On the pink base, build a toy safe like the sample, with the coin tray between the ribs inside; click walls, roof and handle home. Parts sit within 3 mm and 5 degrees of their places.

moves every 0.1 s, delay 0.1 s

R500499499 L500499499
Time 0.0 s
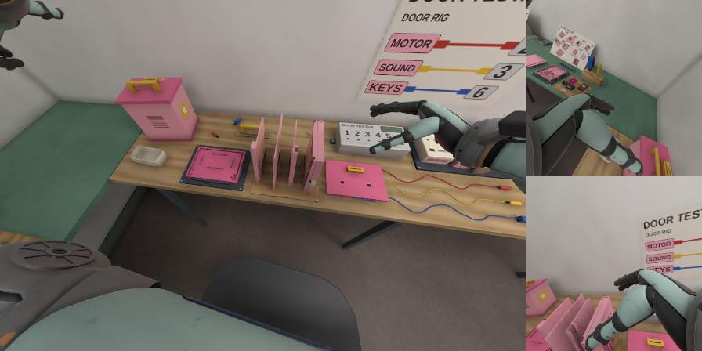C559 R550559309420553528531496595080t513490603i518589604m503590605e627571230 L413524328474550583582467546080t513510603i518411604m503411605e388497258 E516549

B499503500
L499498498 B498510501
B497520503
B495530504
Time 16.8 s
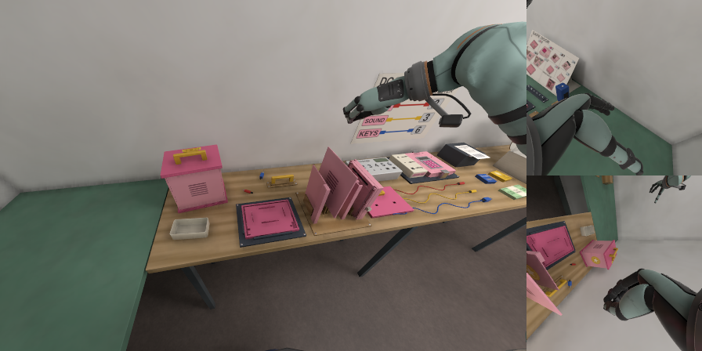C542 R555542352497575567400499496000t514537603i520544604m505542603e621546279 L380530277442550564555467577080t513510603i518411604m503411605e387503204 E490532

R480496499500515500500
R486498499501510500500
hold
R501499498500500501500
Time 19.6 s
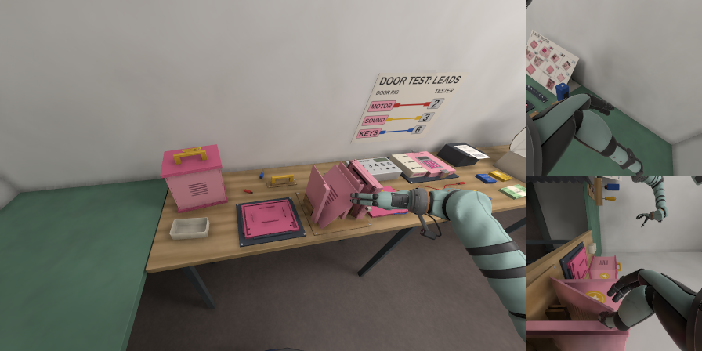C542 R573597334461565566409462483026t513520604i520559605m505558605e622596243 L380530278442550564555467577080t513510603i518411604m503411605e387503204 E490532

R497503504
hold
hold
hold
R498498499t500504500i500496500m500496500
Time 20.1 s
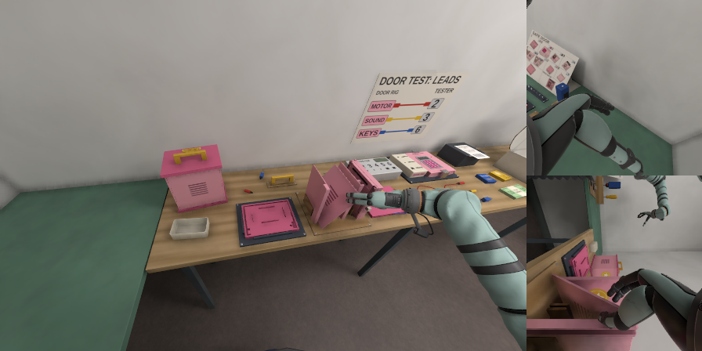C542 R572599336461565566409462483026t513520604i520559605m505558605e621598245 L380530277442550564555467577080t513510603i518411604m503411605e387503204 E490532

R496497499500500499500
R494495498500499497500t500501500i500501500m500499500
R492494497500499497500t500504499i500499500m500498499
R491494498500500497500t500501500m500499500
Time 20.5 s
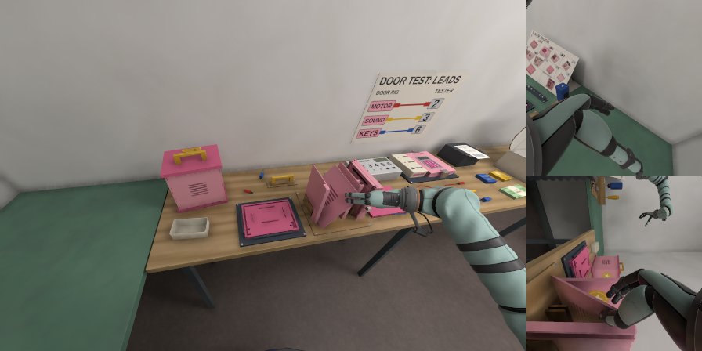C542 R570598336463566566408465483021t513522604i520557605m505556605e621597245 L380530278442550564555467577080t513510603i518411604m503411605e387503204 E490532

R491494498500500496500t500502500i500499500m500498500
R490494498499499496500t500506499i500497499m500497499
R490494499499499497500t501511497i499495499m500494498
R490495500499500497500i499495499
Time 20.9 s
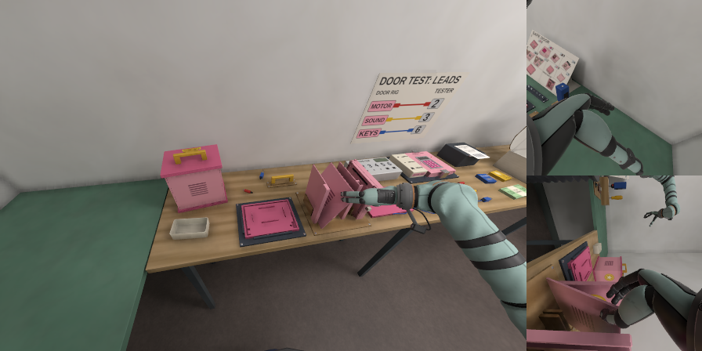C542 R566596335466568565406470483015t513526604i520555605m505553604e623594247 L380530278442550564555467577080t513510603i518411604m503411605e387503204 E490532

R491495500499500497500m500497499
R492495502499499497500t499492502i501503501m500505501
R493496504499499498500m500506502
R495497507500500498500t499491503m500505502
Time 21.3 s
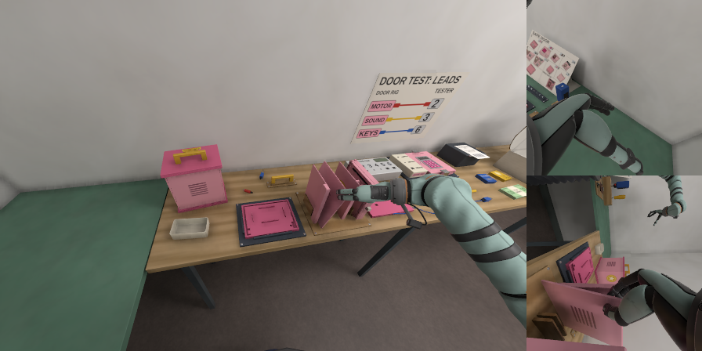C542 R562595336469571563405474482009t514530603i519552604m505552604e624591251 L380530277442550564555467577080t513510603i518411604m503411605e387503204 E490532

R496498509500500498500
R496498509
R496498510500500499500
R497498511500500499500
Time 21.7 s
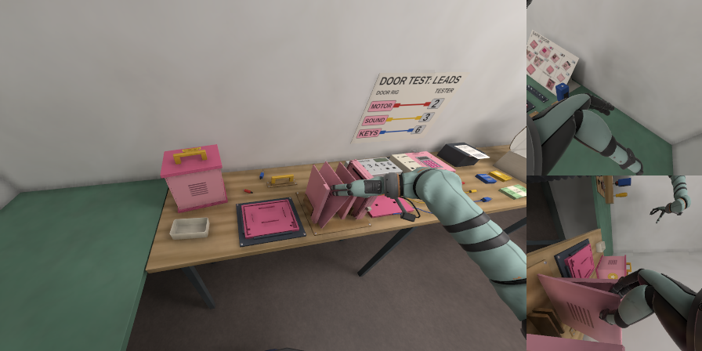C542 R561595341470572563405476482018t513523605i520555605m505555605e623590256 L380530277442550564555467577080t513510603i518411604m503411605e387503204 E490532

R497498511
R497498511
R497498512
R498498511
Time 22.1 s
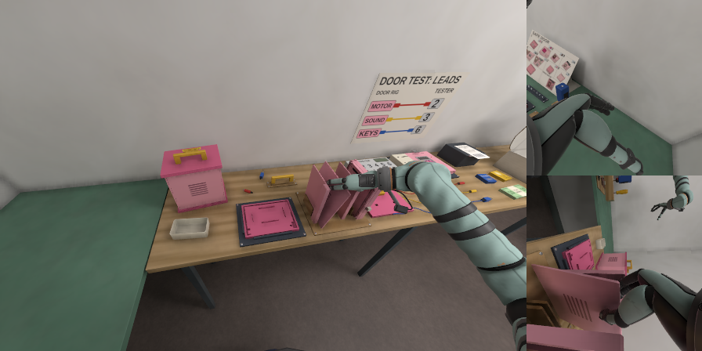C542 R559594346471572563404476482018t513523605i520555605m505555605e621589261 L380530277442550564555467577080t513510603i518411604m503411605e387503204 E490532

R498498510
R498498508
R499499504
R500499501
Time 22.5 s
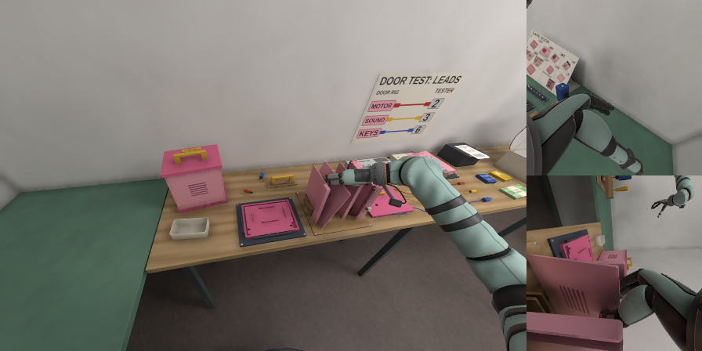C542 R559594351471572563404477482018t513523605i520555605m505555605e619589265 L380530277442550564555467577080t513510603i518411604m503411605e387503204 E490532

hold
hold
R500498500t500504500i500498500m500497500
Rt500507500i500496500m500495500
Rm500495500
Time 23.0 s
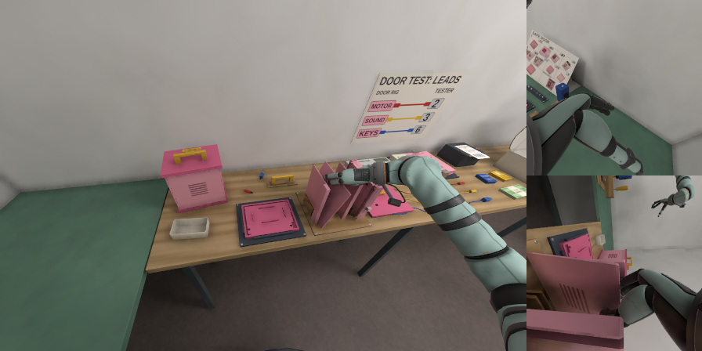C542 R559595351471572563404477482016t513525605i520554605m505554605e619589266 L380530277442550564555467577080t513510603i518411604m503411605e387503204 E490532

Rt500506500i500496501m500495500
Rt500506500i500496501m500495500
Rt500506500i500495500m500495500
Rt500506499i500492499m500494499
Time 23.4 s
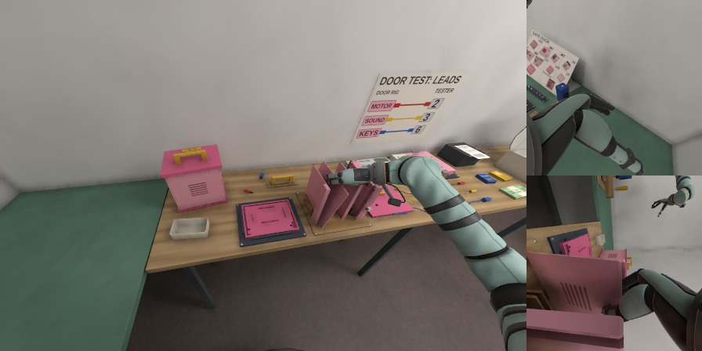C542 R559595351471572563404477482004t513532605i520549606m505548606e619589266 L380530277442550564555467577080t513510603i518411604m503411605e387503204 E490532

Rt500503499i499496499m500498499
Rt501509496i499496498m500496497
Rt501515493i498495497m499494496
Rt502517493i498494497
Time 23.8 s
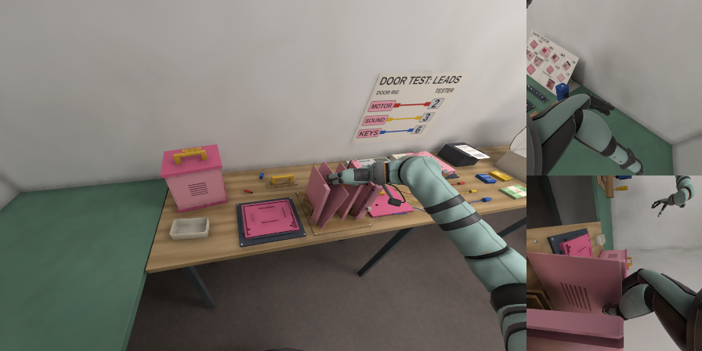C542 R559595351471572563404477482000t513533605i520546605m505546605e619589266 L380530277442550564555467577080t513510603i518411604m503411605e387503204 E490532

R500498499
Rt501514495m500493497
Ri499492498
hold
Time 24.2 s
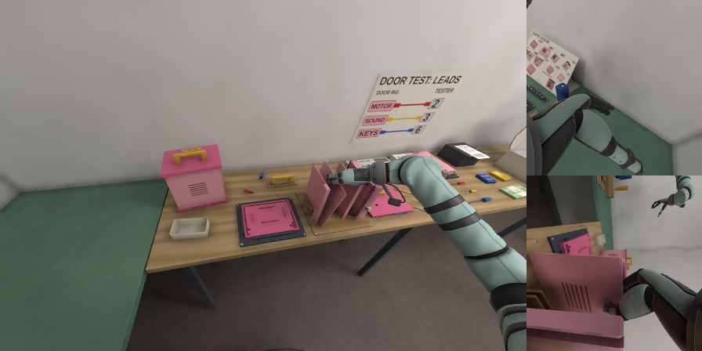C542 R559595351471572563404477482000t513534604i519546605m505546605e619589266 L380530277442550564555467577080t513510603i518411604m503411605e387503204 E490532

Rt502514494i499492497
hold
hold
Rt502514495
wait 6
R500490499
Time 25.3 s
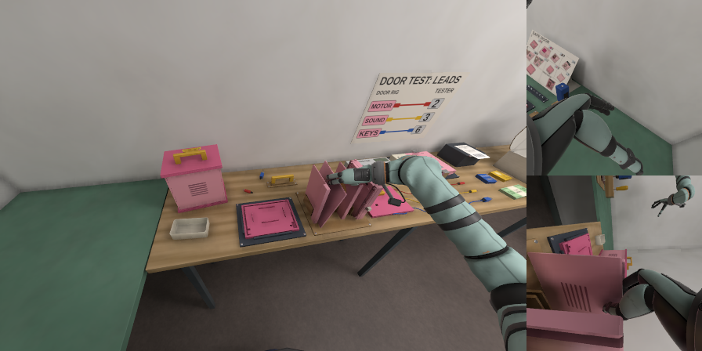C542 R559594351471572563404477482000t513534605i520546605m506546605e619589266 L380530277442550564555467577080t513510603i518411604m503411605e387503204 E490532

R500479499
R500465499
R500453499
R499447499
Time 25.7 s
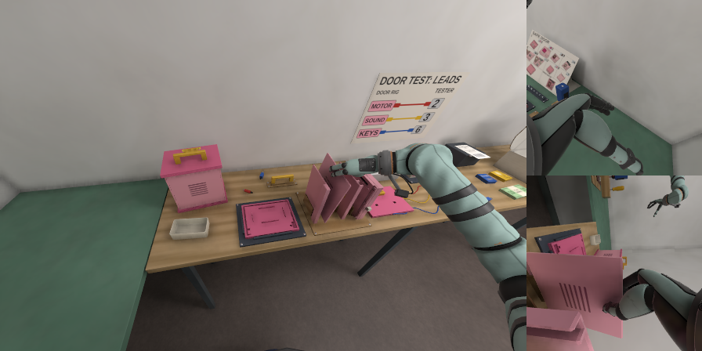C542 R559583351471572563404477482000t513534605i520546605m506546605e620584268 L380530277442550564555467577080t513510603i518411604m503411605e387503203 E490532

R499447498
R500447498
R500447499
R500447499
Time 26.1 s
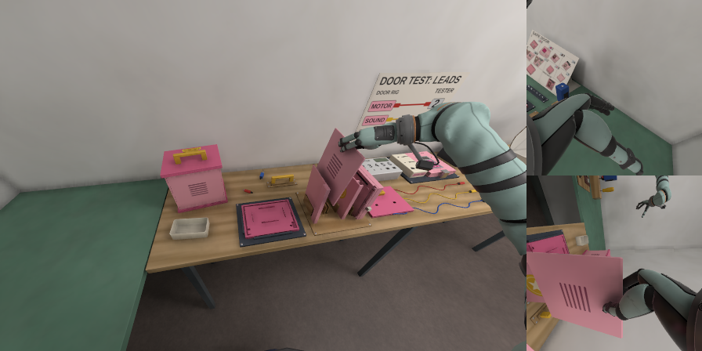C542 R559561351471572563404477482000t513534605i520546605m506546605e622570273 L380530277442550564555467577080t513510603i518411604m503411605e387503204 E490532

R499448499
R498453499500502500500
R496459499500504500500
R492467498500506500500
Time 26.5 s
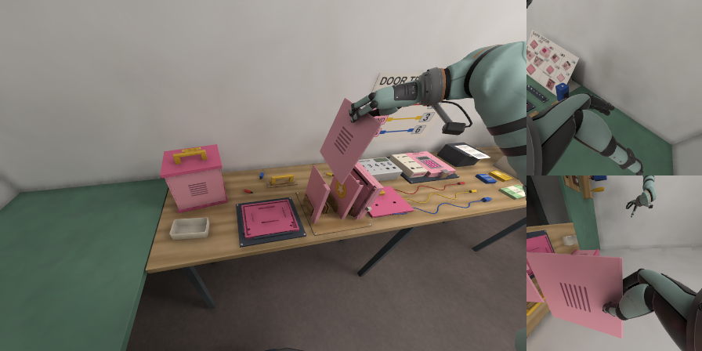C542 R558540351472573563404477484000t513534605i520546605m506546605e621556278 L380530277442550564555467577080t513510603i518411604m503411605e387503203 E490532

R489475498500507499500
R487483499500510499500
R484491499500512499500
R481500498499514498500
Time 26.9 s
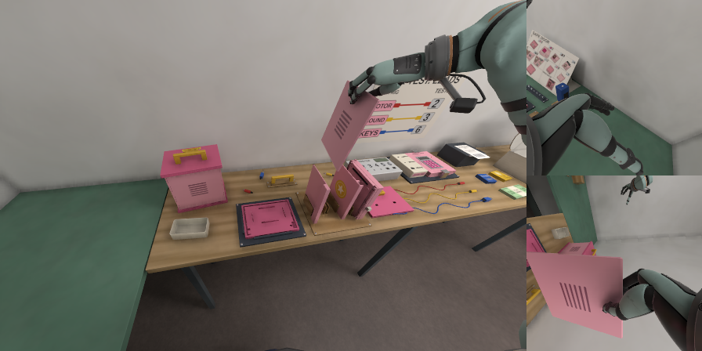C542 R553531352482574565402479497000t513534605i520546605m506546605e619547281 L380530277442550564555467577080t513510603i518411604m503411605e387503203 E490532

R478506499499516498500
R477509499499517498500
R476511499499517499500
R476512499499517499500
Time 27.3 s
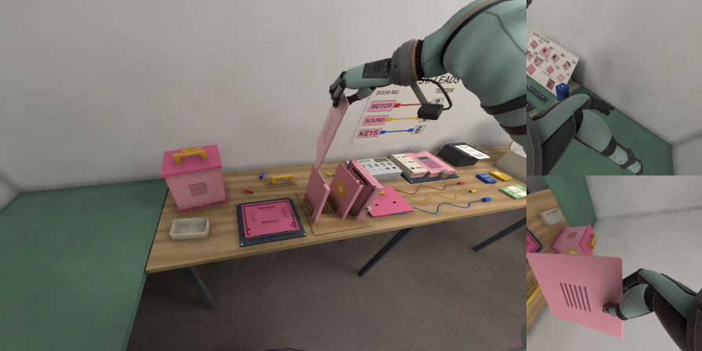C542 R545534352501576565404482522000t513534605i520546605m506546605e617542283 L380530277442550564555467577080t513510603i518411604m503411605e387503204 E490532

R476511499499517498500
R477511499499517498500
R477511499499518498500
R476511499499518498500
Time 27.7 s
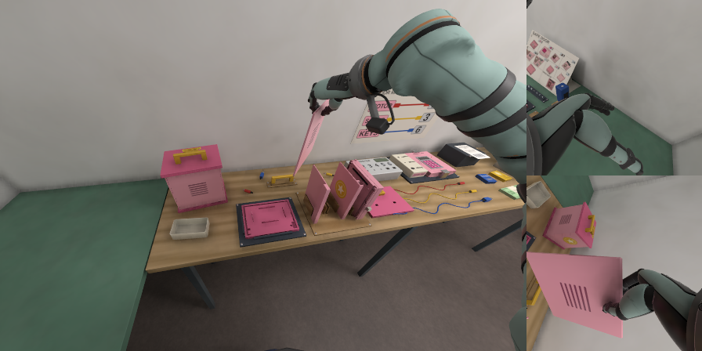C542 R535540352520577561413485547000t513534605i520546605m506546605e610540290 L380530277442550564555467577080t513510603i518411604m503411605e387503203 E490532

R476511499499517498500
R477511499499517498500
R477511500499517498500
R477511500499518499500
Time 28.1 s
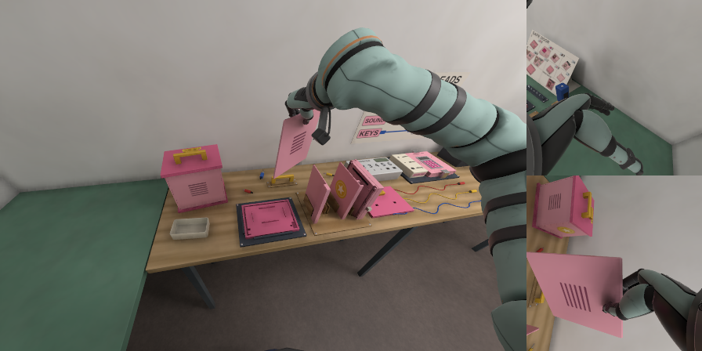C542 R525546352538577552428489569000t513534605i520546605m506546605e597536300 L380530277442550564555467577080t513510603i518411604m503411605e387503203 E490532

R477511500499518499500
R477511500498517498500
R478512500498517498500
R480515500499516498500
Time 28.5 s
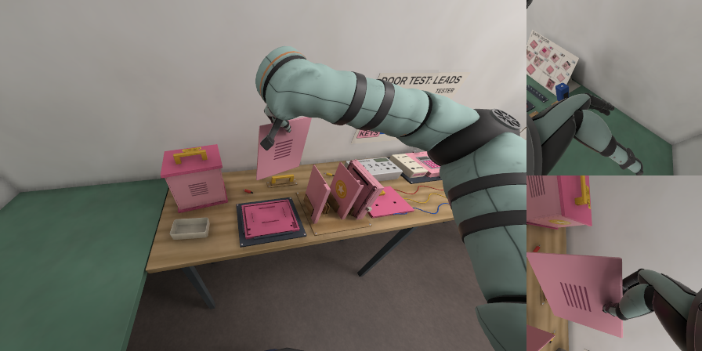C542 R516552353552576537449493586000t513534605i520546605m506546605e580532307 L380530277442550564555467577080t513510603i518411604m503411605e387503203 E490532

R482518500500514499500
R486523500500511499500
R489528499499509499500
R492533499499507500500
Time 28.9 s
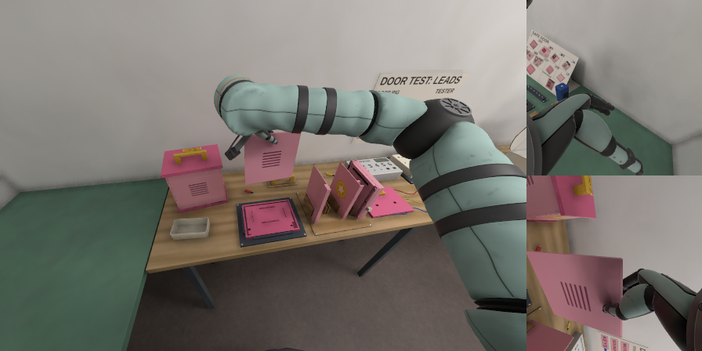C542 R508561353561575525467495594000t513534605i520546605m506546605e565530309 L380530277442550564555467577080t513510603i518411604m503411605e388503203 E490532

R494537499500505500500
R497540499500503500500
R499539499e496527504
R501527499e498522503
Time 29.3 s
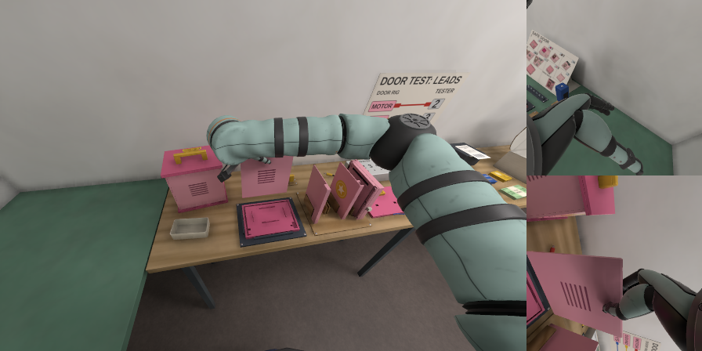C542 R506579353563575520474496596000t513534605i520546605m506546605e558536311 L380530277442550564555467577080t513510603i518411604m503411605e388503203 E490532

R502513499e500511501
R501504498e499506501
R501500498
hold
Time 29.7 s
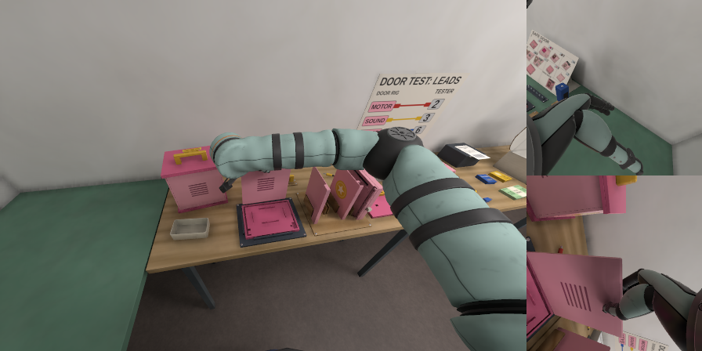C542 R506585353563575520474496596000t513534605i520546605m506546605e558542312 L380530277442550564555467577080t513510603i518411604m503411605e387503203 E490532

hold
R501498499500501500500
hold
R501499499
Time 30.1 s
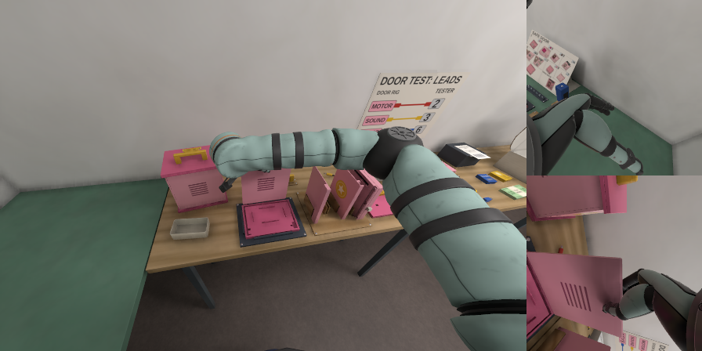C542 R506585353563575520475496597000t513534605i520546605m506546605e558542312 L380530277442550564555467577080t513510603i518411604m503411605e387503203 E490532

R502502500
R503506501501501499500
R503508502501502499500
R503507502500502499500
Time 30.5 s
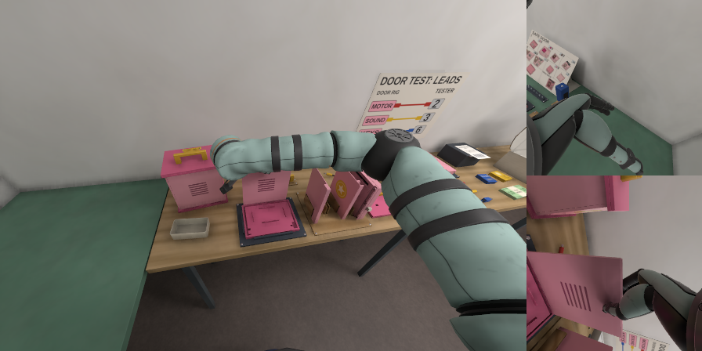C542 R506587353564574519476496597000t513534605i520546605m506546605e558543312 L380530277442550564555467577080t513510603i518411604m503411605e387503203 E490532

R502504500
R501501499
hold
hold
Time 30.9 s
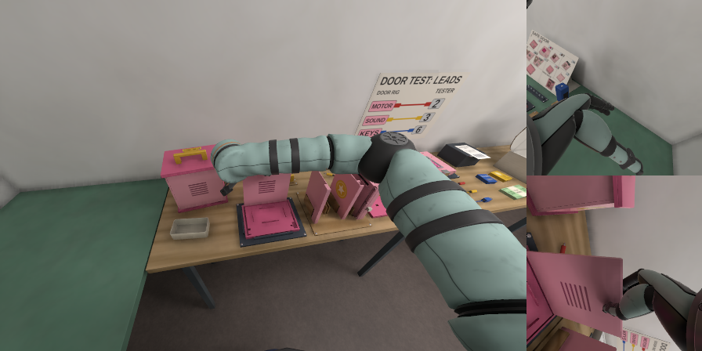C542 R506589354565574518477496597000t513534605i520546605m506546605e557545312 L380530277442550564555467577080t513510603i518411604m503411605e388503203 E490532

hold
hold
R502498499
R503498499
hold
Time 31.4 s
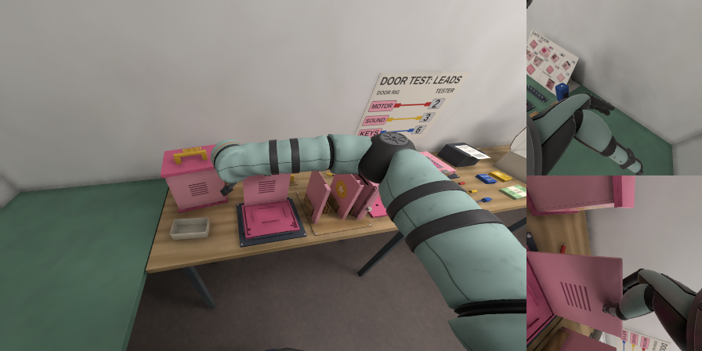C542 R507589354565574518477496597000t513534605i520546605m506546605e557545312 L380530277442550564555467577080t513510603i518411604m503411605e388503203 E490532

hold
hold
R501499499
R500500498
R500501498
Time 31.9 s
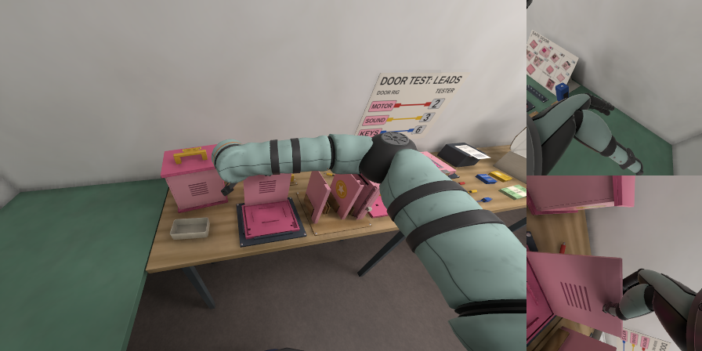C542 R507590354565574518477496597000t513534605i520546605m506546605e557545312 L380530277442550564555467577080t513510603i518411604m503411605e387503203 E490532

R501501499
R502501499
R502502499
R501502499
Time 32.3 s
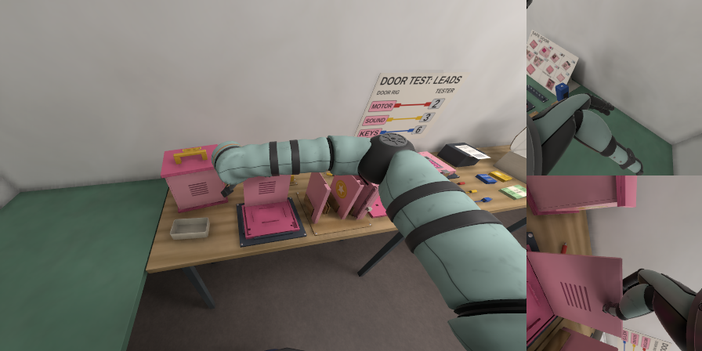C542 R507591354565574518477496597000t513534605i520546605m506546605e557545312 L380530277442550564555467577080t513510603i518411604m503411605e388503203 E490532

hold
hold
Rt500504498i499498499m500498499
R501500499t501515494i498493497m499493496
R502501499t503525488i497488495m499488494
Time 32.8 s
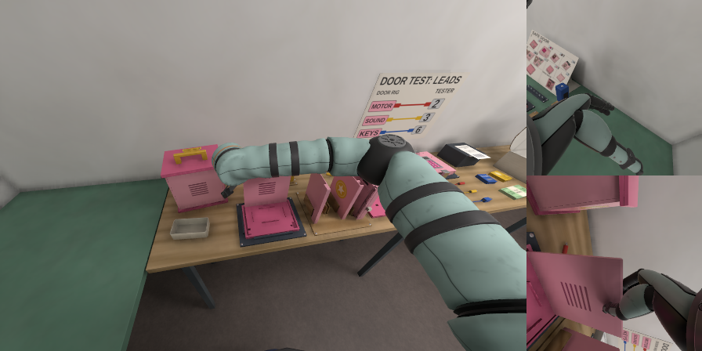C542 R507592354565574518477496597000t513533605i520546605m506546605e557546312 L380530277442550564555467577080t513510603i518411604m503411605e387503203 E490532

R502502499t504528486i497486494m499487493
R502503499
R502505499
R502506499
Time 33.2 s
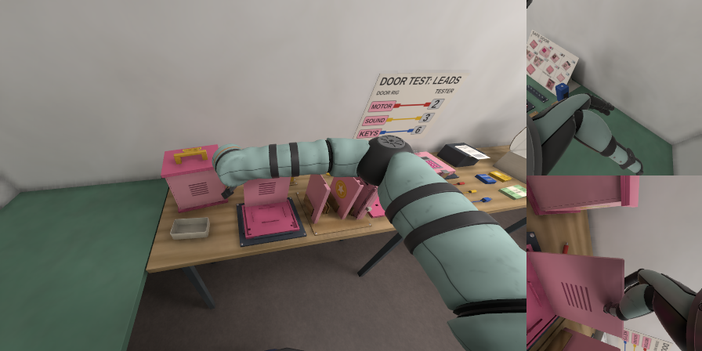C542 R507592354565574519477496597000t512534604i522544605m501545605e557546313 L380530277442550564555467577080t513510603i518411604m503411605e388503204 E490532

R503508499
R503509499
R503509499
R503509500
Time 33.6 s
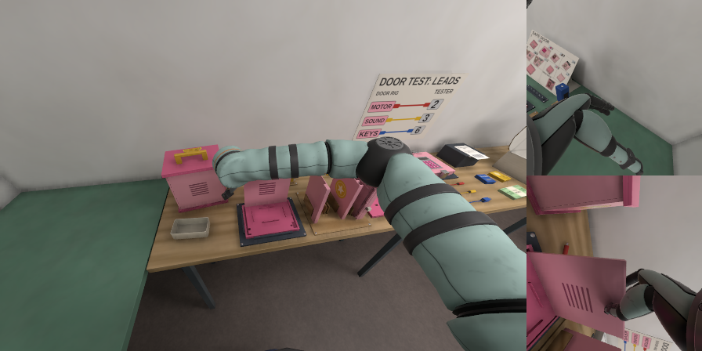C542 R507593355565574519477495597000t510534604i523544605m501545605e557547313 L380530278442550564555466577080t513510603i518411604m503411605e388503204 E490532

hold
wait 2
R504505499
R503503499
R503502499
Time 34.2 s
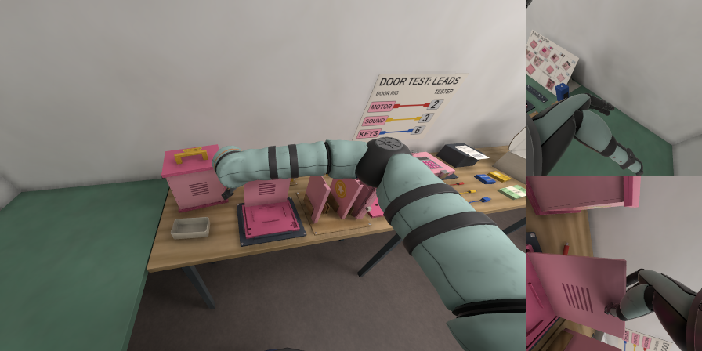C542 R507593355565574519477495597000t510534604i523544605m501545605e557547313 L380530278442550564555466577080t513510603i518411604m503411605e388503205 E490532

R503501499
R503501499
hold
R502501499
hold
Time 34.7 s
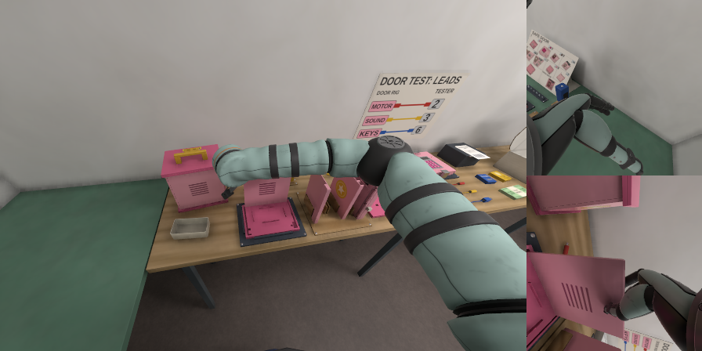C542 R507592354565574519477496597000t511534604i523544605m501545605e557547313 L380530277442550564555467577080t513510603i518411604m503411605e388503204 E490532

R502499499
hold
R501499499
Rt504528486i494488495
R501498499
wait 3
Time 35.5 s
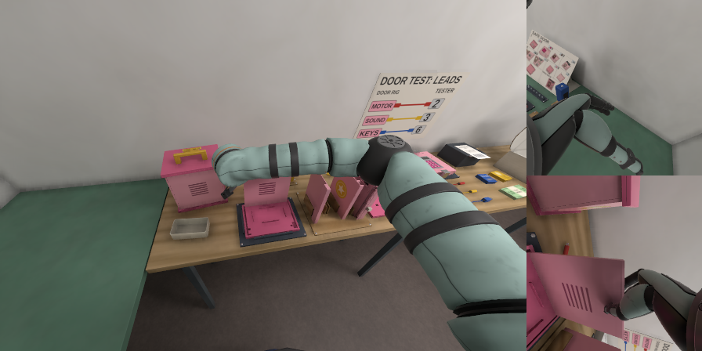C542 R507592354565574518477496597000t511534604i521545606m501545605e557546312 L380530277442550564555467577080t513510603i518411604m503411605e388503203 E490532

Rt504526487i496488494
R502500499t502513495i498494498m503494497
R502501499t500499500i501500500m500499500
R502501499i501501500m499501500
Rt500498500i500502500m499501500
R503501499t500498500i500502500m499502500
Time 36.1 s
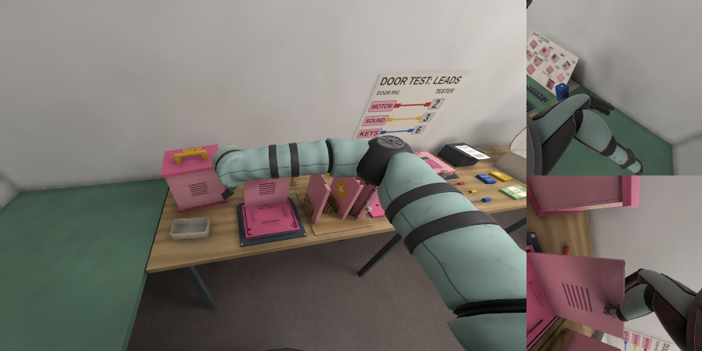C542 R507593354565574519477496597001t510533605i522546606m501546605e557546312 L380530277442550564555466577080t513510603i518411604m503411605e388503203 E490532

Rt501496500i500504500m500504500
Rt502490500i499509500m501511500
Rm502510500
Rm504506500
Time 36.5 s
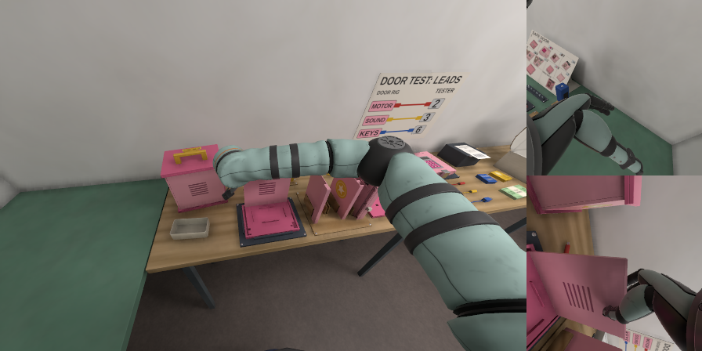C542 R507593354565574518477496597009t511529605i521550606m501551605e557547312 L380530277442550564555467577080t513510603i518411604m503411605e387503203 E490532

hold
hold
R501499499m501500500
Rm501500500
hold
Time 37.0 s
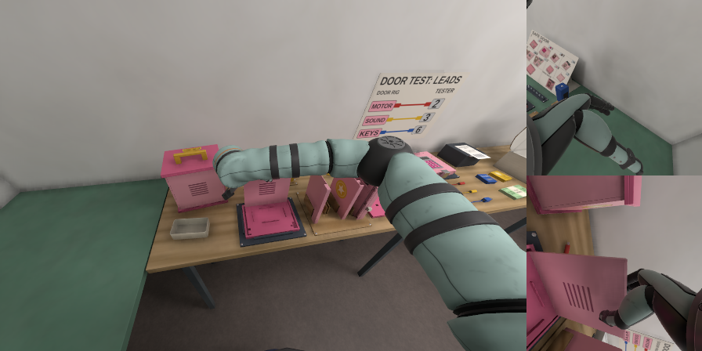C542 R507593354565574518477496597022t512522604i520556606m505557605e557547312 L380530277442550564555467577080t513510603i518411604m503411605e387503203 E490532

hold
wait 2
R501490499i500501500m500501500
R501479499
R501465499
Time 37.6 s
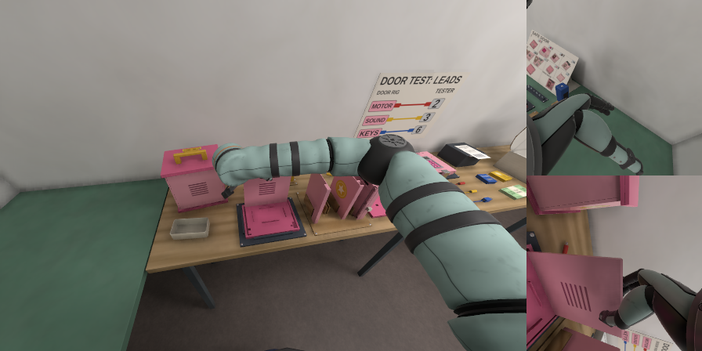C542 R507590354565574519477496597022t512522604i520557606m505557605e557546312 L380530277442550564555467577080t513510603i518411604m503411605e388503203 E490532

R501455498500500501500
R498456497500500502500
R496462496500500504500
R492471494499501506500
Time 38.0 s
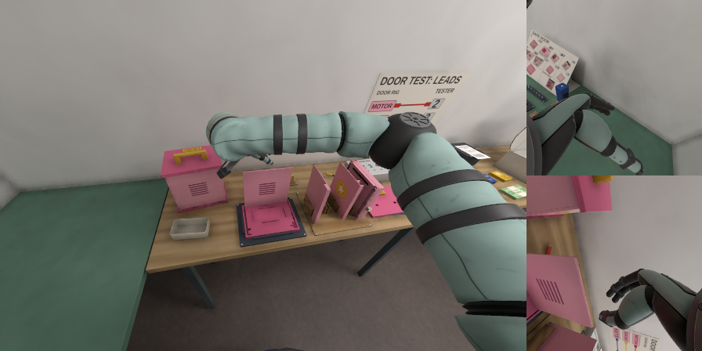C542 R506573353563575519477495597023t512522604i520557606m505558605e558536311 L380530277442550564555467577080t513510603i518411604m503411605e387503203 E490532

R490481493498501508500
R486491491498501511500
R484500489498501513500
R481509487497501515500
